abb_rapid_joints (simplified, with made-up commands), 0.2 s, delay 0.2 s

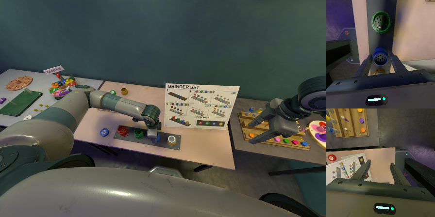R joints 93 75 -94 141 -91 88 -12, 383 -352 1052, 0 0 -100, -98 21 0, 74. L joints 60 33 -96 132 -124 91 19, 366 110 850, 0 0 -100, 99 16 0, 63. Torso joints 804. Base. Head 10 55. Camera 126 11 1518, 56 10 -82, 17 -98 0
T_ROB_R: MoveAbsJ [92.6,75.0,-94.4,140.9,-91.1,88.2,-11.9], v10, fine, tool0;
T_ROB_R: g_MoveTo 74.3;
T_ROB_L: MoveAbsJ [59.7,33.1,-96.1,131.6,-124.2,90.5,19.0], v10, fine, tool0;
T_ROB_L: g_MoveTo 63.2;
Set_torso [803.5];
Set_base [0.0,0.0,0.0];
Set_head [10.0,54.9];

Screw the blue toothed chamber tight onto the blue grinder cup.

T_ROB_R: MoveAbsJ [92.6,75.0,-94.3,140.9,-91.0,88.3,-12.0], v10, fine, tool0;
T_ROB_L: MoveAbsJ [49.6,33.3,-84.2,131.7,-126.8,98.7,72.4], v300, fine, tool0;
Set_torso [802.6];
Set_base [0.0,-0.1,0.0];
